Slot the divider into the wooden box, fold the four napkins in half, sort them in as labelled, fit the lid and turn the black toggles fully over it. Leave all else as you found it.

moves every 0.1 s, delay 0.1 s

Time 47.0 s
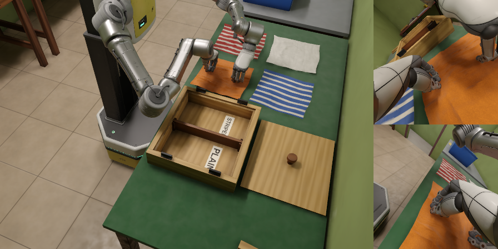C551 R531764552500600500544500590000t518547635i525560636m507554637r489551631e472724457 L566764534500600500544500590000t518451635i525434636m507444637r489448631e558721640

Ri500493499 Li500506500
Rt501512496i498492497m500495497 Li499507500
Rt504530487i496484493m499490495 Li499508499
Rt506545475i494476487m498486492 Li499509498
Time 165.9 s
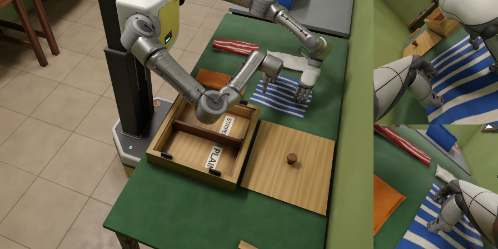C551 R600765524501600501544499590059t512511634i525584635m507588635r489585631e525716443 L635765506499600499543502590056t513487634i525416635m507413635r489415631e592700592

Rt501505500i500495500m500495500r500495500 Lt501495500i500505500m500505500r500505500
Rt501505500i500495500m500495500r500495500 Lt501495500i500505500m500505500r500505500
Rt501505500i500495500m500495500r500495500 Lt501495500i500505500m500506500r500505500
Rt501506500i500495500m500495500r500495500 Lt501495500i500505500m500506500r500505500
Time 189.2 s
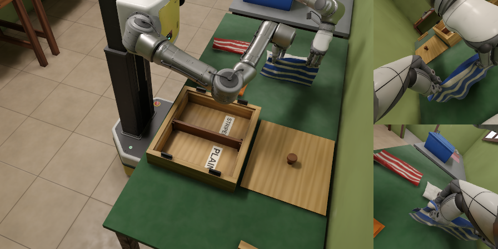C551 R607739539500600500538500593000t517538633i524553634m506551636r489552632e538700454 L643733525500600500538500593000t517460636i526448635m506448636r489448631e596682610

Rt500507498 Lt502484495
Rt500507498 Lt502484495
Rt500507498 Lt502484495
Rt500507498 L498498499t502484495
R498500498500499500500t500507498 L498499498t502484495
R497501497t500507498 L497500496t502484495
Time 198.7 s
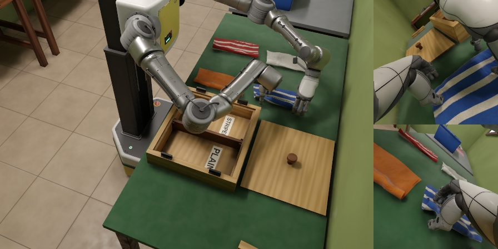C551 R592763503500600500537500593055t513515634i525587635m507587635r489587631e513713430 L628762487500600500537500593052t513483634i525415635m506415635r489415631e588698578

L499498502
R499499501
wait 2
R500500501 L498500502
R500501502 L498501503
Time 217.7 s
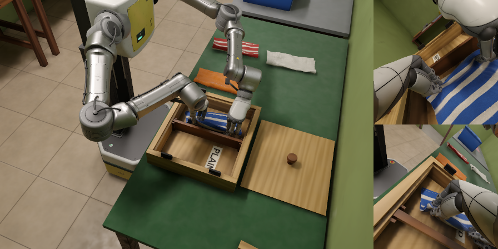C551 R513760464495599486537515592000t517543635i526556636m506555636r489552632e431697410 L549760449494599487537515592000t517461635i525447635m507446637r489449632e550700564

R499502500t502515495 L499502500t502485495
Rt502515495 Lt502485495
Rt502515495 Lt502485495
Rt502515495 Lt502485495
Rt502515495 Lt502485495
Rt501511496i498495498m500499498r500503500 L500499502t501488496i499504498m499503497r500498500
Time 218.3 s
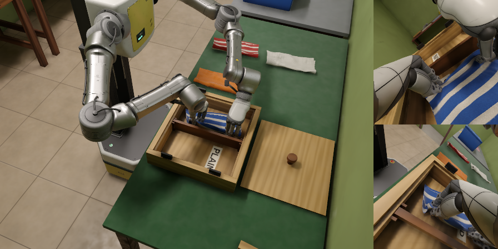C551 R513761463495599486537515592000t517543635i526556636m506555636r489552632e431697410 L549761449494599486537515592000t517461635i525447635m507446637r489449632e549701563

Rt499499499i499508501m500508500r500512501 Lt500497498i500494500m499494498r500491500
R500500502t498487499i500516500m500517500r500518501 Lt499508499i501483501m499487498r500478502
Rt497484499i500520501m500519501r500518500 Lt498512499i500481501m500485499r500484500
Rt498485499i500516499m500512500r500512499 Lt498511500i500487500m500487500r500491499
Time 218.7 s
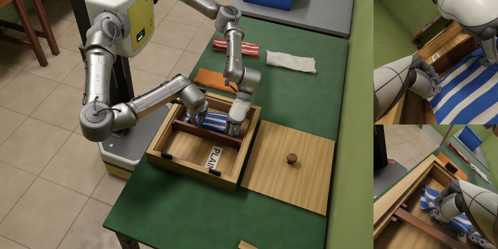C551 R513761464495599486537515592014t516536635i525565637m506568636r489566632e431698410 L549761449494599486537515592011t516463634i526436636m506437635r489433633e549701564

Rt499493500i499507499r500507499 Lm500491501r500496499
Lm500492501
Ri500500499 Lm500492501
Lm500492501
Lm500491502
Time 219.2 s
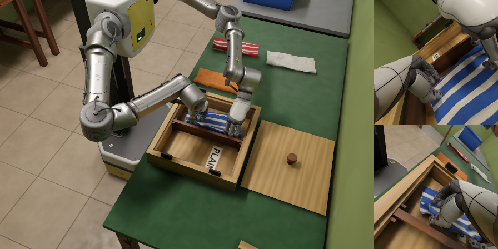C551 R514761464495599486537515592034t514525634i525575636m506576635r489576631e431698410 L550761450494599486537515592026t515471634i525427636m506431634r489427632e550701564

Lm500491502
R500499502 L498498500m500491502
R500499503 L498498501m500491502
R500500504 L498499501500500500500
R500500504 L499499502m500493501
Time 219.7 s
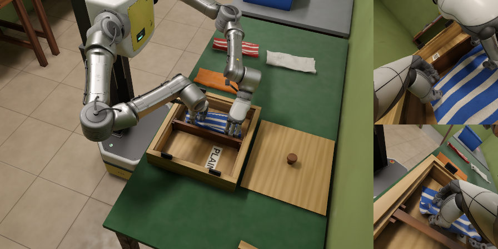C551 R514761464495599486537515592034t514525635i525576635m506576635r489576631e431698410 L550761450494599486537515592028t515472634i525427636m506427635r489427632e550702565

R501500504500500501500
L499498502
R500499503 Lm500497500
R500499503 Lm500498500
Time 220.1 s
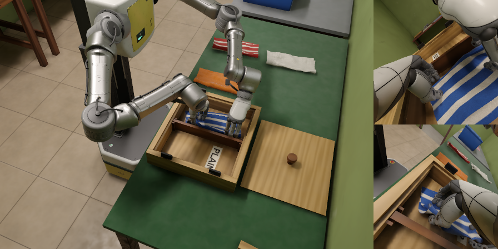C551 R514761465494599486537515592034t514525635i525576635m506576635r489576631e432699410 L550761450494599485536516592030t515472634i525427636m506423636r489427632e550702565

R500499503 L498499502m500499500
Lm500501500
hold
Lm500502500
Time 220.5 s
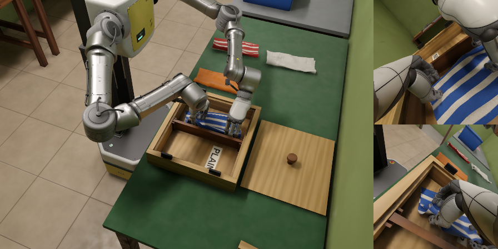C551 R514761466494599486537515592034t514525635i525576635m506576635r489576631e433699411 L550761451494599486537516592030t515472634i525427636m506423636r489427632e551702566

Lm500503500
hold
hold
L500498501
R499498501 L500497501
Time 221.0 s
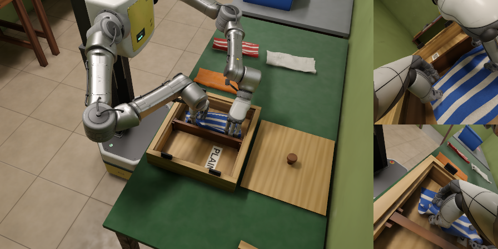C551 R514761466494599486537515592034t514525635i525576635m506576635r489576631e433699411 L550761451494599486537515592029t515472634i525427636m506427636r489427632e551702566

R500496502 L499495502
R500493502 L499491503
R500490502499501500500 L500488503
R500487503 L501485503e502491500
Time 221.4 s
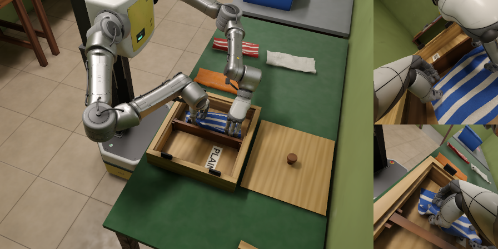C551 R514760466494599486537515592034t514525635i525576635m506576635r489576631e433698410 L550759451494599486537515592028t515472634i525427636m506427636r489427632e551701566

R500486504500500499500 L500483504500500499500e504487501
R500487505e502493499 L500482505
R500488505 L501481506501500500500
R501488505 L502481507501500500500
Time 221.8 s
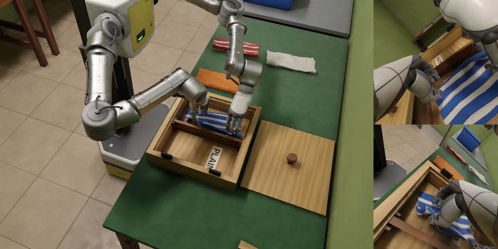C551 R515755467495599486537515592034t514525635i525576635m506576635r489576631e433696410 L551753452495599486537515592028t515472634i525427636m506427636r489427632e553696568

R501489506 L502482508502500499500
R500490507 L502482509503500499500
R500492508 L502483509503500499500
R500494507 L502486508502500499500
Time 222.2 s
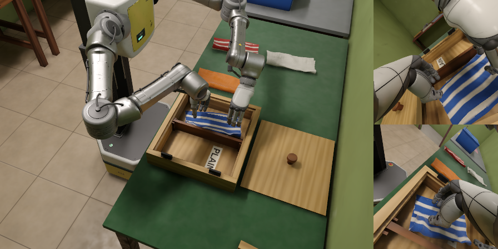C551 R515751469495599486537515592034t514525635i525576635m506576635r489576631e435694410 L552745455496599489537512592028t515472634i525427636m506427636r489427632e555690570

R500495506 L501489507502500499500
R500497504 L501492505
R499498503 L500494504
hold
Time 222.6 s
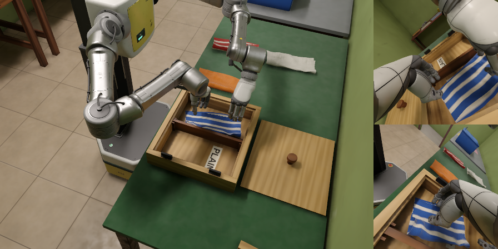C551 R515749471495599486537515592034t514525635i525576635m506576635r489576631e436693410 L553741457497600492537509592028t515472634i525427636m506427636r489427632e556687571

hold
hold
R500495503t500498500i500503500m500503500r500503500 L500497503501500500500t499504500i500497500m500497499r500496500
R501490505t499494500i500506500m500506500r500506500 L500494505t499507500i500493500m500493499r500493500
R501483508502500500500t499492500i500508500m500508500r500508500 L501489509501500500500t498510500i500490500m500490500r500490500
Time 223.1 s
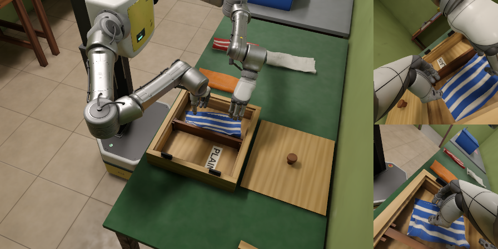C551 R515748472495599486537515592035t514525635i525576635m506576635r489577631e436693410 L553740458497600493537508593030t515472634i525426636m506426636r489426632e556686571

R502478512503500499500m500506500r500506500 L502486514502500500500t499508500i500492500m500492500r500492500
R503475517503500499500 L504485521502500499500
R505476523503500499500 L505486526502500499500
R507481530503500499500 L507489531503500500500e509490522
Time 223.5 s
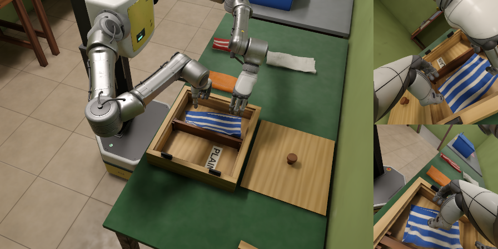C551 R516740476496599489537511592050t513518635i525584635m506584636r489585631e439690410 L554735463498600495537506593050t513482634i525416636m506416635r489415632e559683576

R508486535502500499500 L507492534503500500500e509489524
R509489538502500499500 L508494537503500499500
R510491541502500499500 L509495539
R511494543502500499500 L509497540502500500500
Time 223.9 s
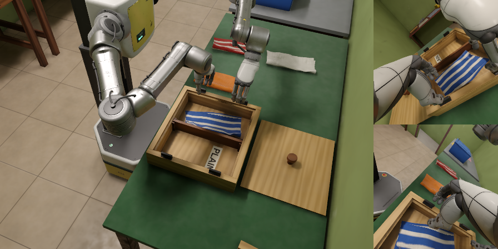C551 R520733490497600493537508592051t513517635i525584635m506585636r489585631e450692412 L558732477500600499537502593051t513483634i525416636m506415635r489415632e563678588

R511497543502500499500 L509498541
R510499541 L509499540
R510499540502500499500 L509500539e503498534
R510500540 L509501540
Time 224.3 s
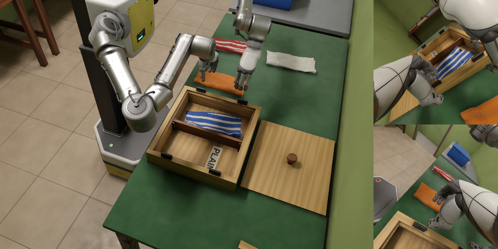C551 R525732508498600495538506592051t513517635i525584635m506585636r489585631e467697419 L562731494500600500537500593051t513483634i525416636m506415635r489415632e566678604

R509501541 L509500540
R509501541501500499500 L509501540
R509502540502500499500 L510502540
R510502540 L510503540
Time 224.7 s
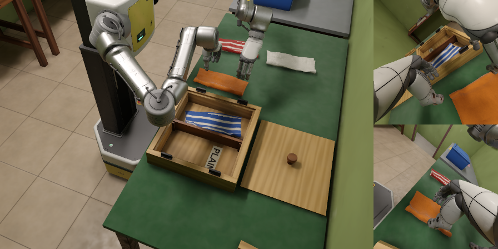C551 R530732526498600496538504593051t513517635i525584635m506585636r489585631e482701429 L566732512500600500537500593051t513483634i525416636m506415635r489415632e566677621

R510503540501500499500 L509504539e495498531
R509503540501500499500 L509504539e494497530
R509503539502500499500 L509504539e493502530
R509504539 L509504539e492502529
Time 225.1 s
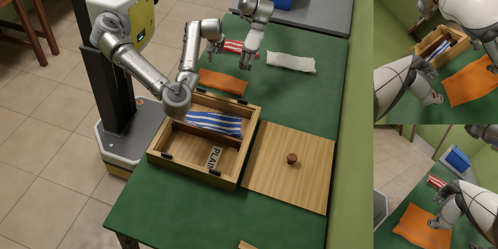C551 R534734543498600498538503593051t513517635i525584635m506585636r489585631e495705442 L571734529500600500537500593051t513483634i525416636m506415635r489415632e563677636

R509505539 L509505539
R510505539 L509505539
R509504538501500499500 L509505538
R509504537 L508506537
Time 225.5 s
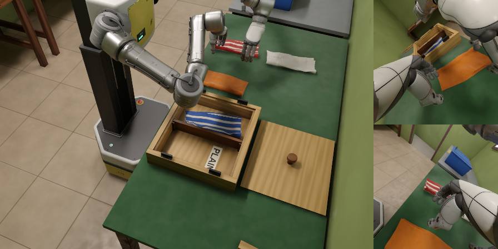C551 R539736561498600499538502593051t513517635i525584635m506585636r489585631e505707457 L575736546500600500537500593051t513483634i525416636m506415635r489415632e559678650

R509506537 L508506537
R509508537 L509508537
R509510536 L510510536e489500519
R509513535 L509513535e489501518
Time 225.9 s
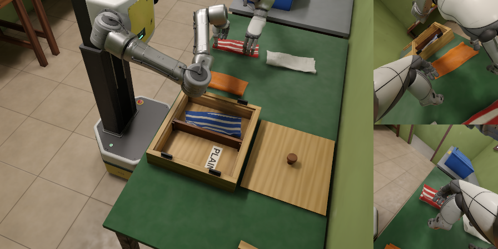C551 R544739577499600499538501593051t513517635i525584635m506585636r489585631e512709472 L579739563500600500537500593051t513483634i525416636m506415635r489415632e553678662

R509514533 L508514533e490501515
R507513528 L507513529e492503512
R506510521 L506509523
R504506514 L504505515
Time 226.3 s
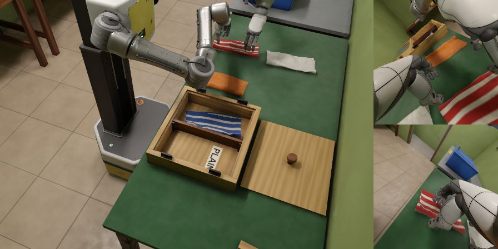C551 R548745592499600499537501593051t513517635i525584635m506585636r489585631e516711485 L584745577499600500537500593051t513483634i525416636m506415635r489415632e548678670

R501505508 L501504508
R500501503 L500501503
hold
hold
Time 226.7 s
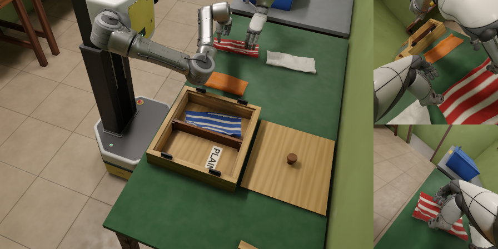C551 R549747596499600499538501593051t513517635i525584635m506585636r489585631e516712490 L585747582499600500537500593051t513483634i525416636m506415635r489415632e547679672

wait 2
R499499499 L499499498
R499498498
L498499498
hold
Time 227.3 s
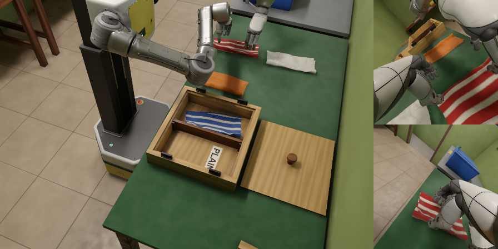C551 R549747596499600500538501593051t513517635i525584635m506585636r489585631e516712489 L585748582499600500537500593051t513483634i525416636m506415635r489415632e547679672

hold
hold
R499501500 L499500500
R499503499 L500502501
R498506499501500499500 L501505502501501499500
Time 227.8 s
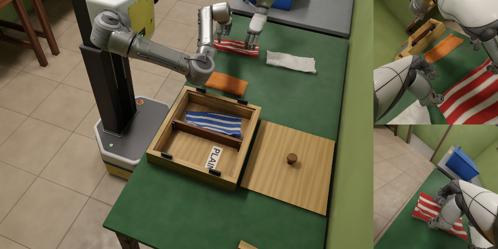C551 R549748596499600500538501593051t513517635i525584635m506585636r489585631e516712489 L585748581500600500537500593051t513483634i525416636m506415635r489415632e547679672

R498508498 L501507503
R499511498501500499500 L501510503501500499500
R499514498501499499500 L502513504
R499516498 L501516503501500499500
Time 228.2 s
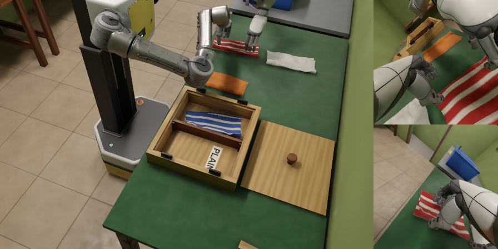C551 R549751596500600501538499593051t513517635i525584635m506585636r489585631e515715488 L586751583500600501538499593051t513483634i525416636m506415635r489415632e547681671

R499516499 L500516502
R498516500 L499515500
R498515500 L499515500
R499513499 L499513500
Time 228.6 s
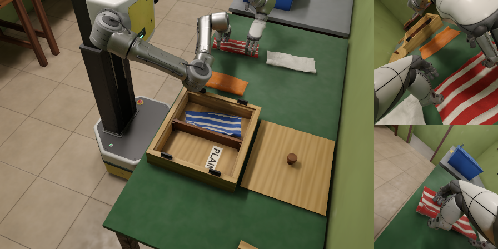C551 R549759595501600501537499593051t513517635i525584635m506585636r489585631e513719488 L587758584501600502538498593051t513483634i525416636m506415635r489415632e547684671

R499510499 L499509499
R499506500 L498506499
R498503500 L498504499
hold
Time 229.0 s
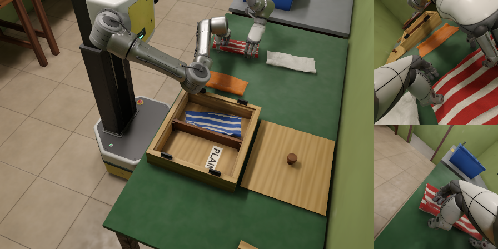C551 R549764595501600501537499593051t513517635i525584635m506585636r489585631e512722488 L587763584501600502538498593051t513483634i525416636m506415635r489415632e548687670

hold
R499499499
hold
Rt501504500i500498500m500498500r500498500 Lt500497500i499502500m500501500r500502500
R499499500t501508500i500495500m500495500r500495500 L499499500t501494500i499506500m500505500r500505500
Ri500495500m500495500r500495500 L499499501r500505500e501498499
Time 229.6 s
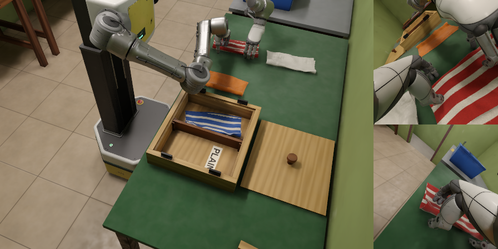C551 R549764595501600501537499593050t513518634i525584635m506584636r489585631e511723488 L587764584501600502538498593050t513482634i525416636m506416635r489415632e548687670

R499499501t501505500i500495500m500495500r500495500 Lt501496500i500506500m500504500r500506500
Rt501505500i500495500m500495500r500495500 L499498501t501496500i500506500m500504500r500506500
R500499501t501505500i500495500m500495500r500495500 Li500506500m500504500r500506500
Rt501505500i500495500m500495500r500495500 L500499501t501497500i500506500m500504500r500506500
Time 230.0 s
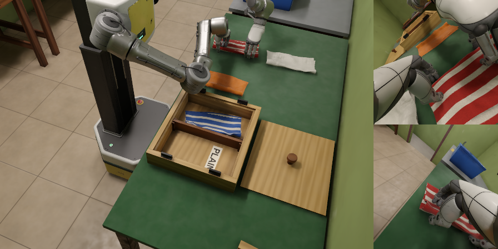C551 R549764596501600501537499593035t515526635i525577635m506577636r489578631e512723489 L587764584501600502538498593037t514476634i524424636m506422635r489423632e548686671

Rt501505500i500495500m500495500r500495500 Lt501497500i500506500m500504500r500506500
R499499500t501505500i500495500m500495500r500495500 Lt501496500i500506500m500504500r500506500
R499499501t501505500i500495500m500495500r500495500 L499498500i500506499m500504500r500506500
Rt501505500i500495500m500494500r500495500 L499498501t501496500i500506499m500504500r500506500
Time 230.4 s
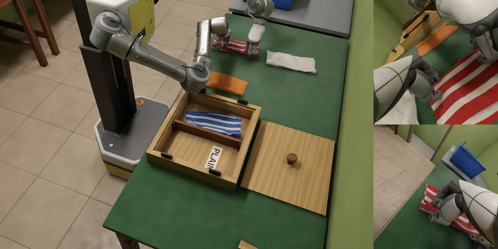C551 R550764596501600501537499593022t516533635i525571635m506571636r489571631e512723489 L587764585501600502538498593026t515472634i524432636m506427635r489431632e548686671

Rt501505500i500495500m500494500r500495500 L499499501t501496500i500505500m500504500r500506500
R500499500t501505500i500494500m500494500r500495500 Lt501496500i500504500m500504500r500506499
R500499501t501505500i500494500m500494500r500495500 L500499501t501496500i500504500m500504500r500506499
Rt501505500i500494500m500494500r500495500 Lt501496500i500505500m500504500r500506500
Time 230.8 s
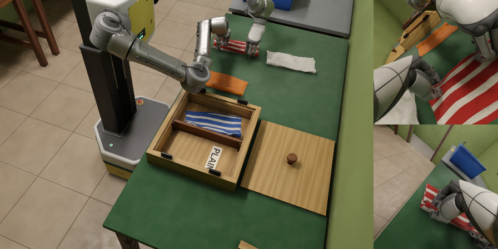C551 R550764597501600501537499593009t517539635i525564636m506563636r489565631e512723490 L587764585501600502538498593016t516467634i525438635m506432635r489438632e547686671

Rt501505500i500494500m500494500r500495500 Lt501496500i500505500m500504500
Rt501506500i500494500m500494500r500495500 Lt501496500i500505500m500504500r500505500
Rt501507499i499493499m500493499r500495500 Lt501496500i500506499m500505500r500505500
Rt501507498i499495498m500497498r500494500 Lt501496500i500506499m500505500
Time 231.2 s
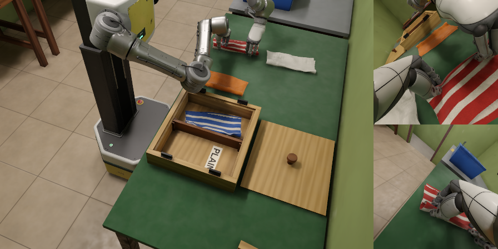C551 R550764597501600501537498593001t517541636i526559637m506558637r489558631e512723490 L588764585501600502538498593006t516462634i525443636m506437635r489445632e547686671

Rt502513496i498492497m500495497r500495500 Lt501496500m500505500
Rt502518495i498491497m500494497 Lt501496500m500505500
Rt502518494 Lt501494500m500505500
Rt502518494 Lt501494500m500506500
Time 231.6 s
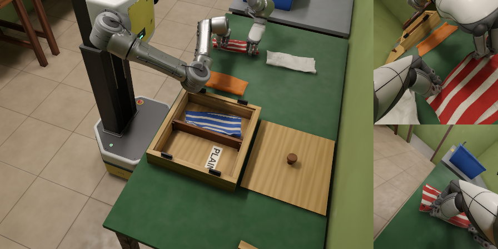C551 R550764597501600501537498593000t517540636i525555636m507557637r489552632e512723490 L588764585501600502538498593000t517460635i526446636m506443636r489448632e547686671

Rt502518495 Lt501497499m500502499
Rt502518495 Lt501491497i498506498m500503498
Rt502518495 Lt502486495i498508497m500505497
Rt502518494m499493497 Lt502485496i498508497
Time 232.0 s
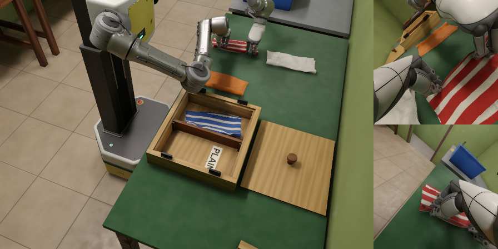C551 R550764597501600501537498593000t517541636i525556636m507557637r489552632e512722490 L588764585501600502538498593000t517460635i525447635m507445636r489448632e547686671

Rt502518495 Lt502485496
Rt502518495 Lt502485496
Rt502518495 Lt502486495
R499500500t502518495i498491497 Lt502486495
R499498500t502518495 L499498500t502486495
R499496500500501500500t502518494 L498495500499500500500t502486495
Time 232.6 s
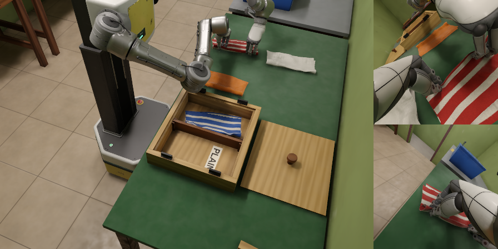C551 R550764597501600501537499593000t517541637i526556636m507557637r489552632e512722490 L588764585501600502538498593000t517459635i526447635m507445636r489448632e547686671

R499493500t502518494 L498492499498500501500t502486495
R499489501499500501500t502518494 L499489499t502486496
R500485502t502518495 L500485500t502486496
R500483503500500500500t502518495 L500482501t502486496
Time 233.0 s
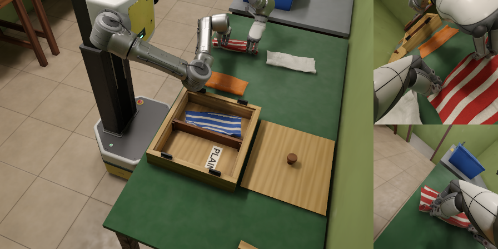C551 R550760597500600500537500593000t517541636i526555636m507557637r489552632e513721490 L587760585500600500538500593000t517459635i526447635m507446636r489448632e547685672

R500482503t502518495 L499481502t502486496
R500480503t502518494 L499481501t502486496
R501480503t502518494m499492496 L500481501t502486496
R501481502t502518494 L500481500t502486495
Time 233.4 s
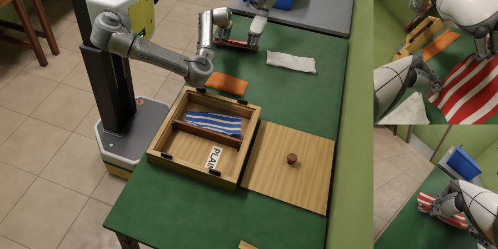C551 R551753599500600501537499593000t517541636i526555636m507557637r489552632e515716492 L588753586500600500538500593000t517458635i526447635m507445636r489448632e546682673

R501481502t502518495 L500481499t502486495
R500481501t502518495 L500481499t502486495e501490498
R500481501t502518495 L500481499t502486496
R501482500t502518494 L500481499t502486496
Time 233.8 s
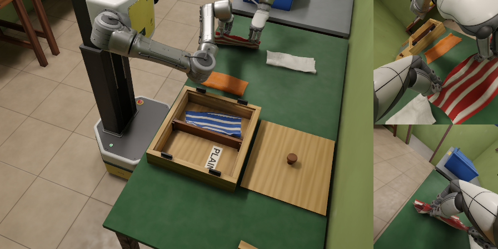C551 R552745600500600501537499593000t517541636i526556636m507557637r489552632e517711493 L588745586500600500538500593000t517458635i526447635m507445636r489448632e546678673

R501484500t502518494 L500484499t502486496
R500487500t502518494 L500487499t502486495
R499491500t502518495 L499491499t502486495
R499494500t502518495 L499494499t502486495
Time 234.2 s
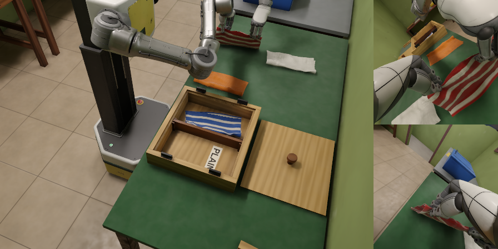C551 R552739600500600501537500593000t517541636i526555636m507557637r489552632e518707494 L589739586500600500538500593000t517458635i526447635m507445636r489448632e546675673

Rt502518495 Lt502486496
Rt502518494 Lt502486496
R499499499t502518494 Lt502486496
Rt502518494 Lt502486495
Rt502518495 L498498499t502486495
R499496499t502518495 L498496499t502486495
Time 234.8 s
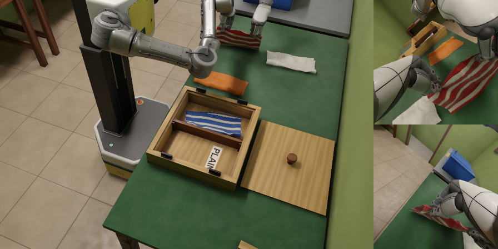C551 R553738600500600500537500593000t517541636i526555636m507557637r489552632e518706494 L589738586500600500538500593000t517458635i526447635m507445636r489448632e546675673

R499492498t502518495 L499492498t502486496
R499485496t502518494 L499485496499499500500t502486496
R499479494t502518494 L499479493t502486496
R499474490499500500500t502518494 L499474490t502486495
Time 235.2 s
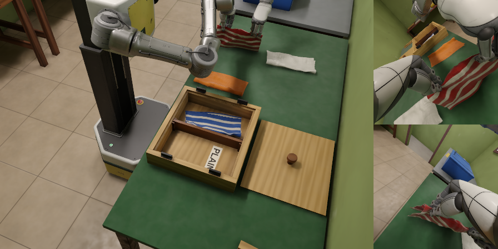C551 R553735599500600501537499593000t517541636i526556636m507557637r489552632e519704493 L589735585500600500537500593000t517458635i526447635m507445636r489448632e546674673

R499471487t502518495 L499471486t502486495
R499474483t502518495 L498474483t502486495
R498478481t502518495 L497478481t502486496
R498482477t502518494 L497481477t502486496e510494484
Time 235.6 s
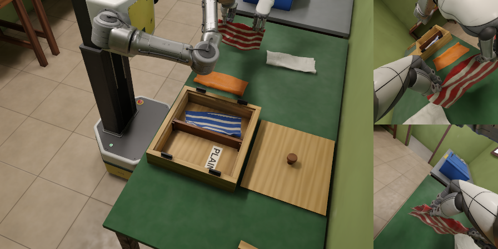C551 R553724594500600500537500593000t517541636i526556636m507557637r489552632e520698489 L589724580500600500537500593000t517458635i526447635m507446636r489448632e547671670

R497484474t502518494 L497483473t502486496
R496485469t502518494 L496485469t502486495
R495486466t502518495 L495486466t502486495
R495488465t502518495 L495488465t502486495
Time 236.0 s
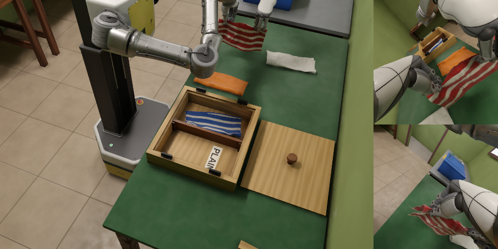C551 R552717583500600500538500593000t517541636i526555636m507557637r489552632e518695480 L588717569500600500537500593000t517458635i526447635m507445636r489448632e552669663

R494490465t502518495 L494490464t502486496
R493491464t502518494 L493492464t502486496e513497472
R493493465t502518494 L492492465t502486496
R492494467t502518494 L491494466t502486495
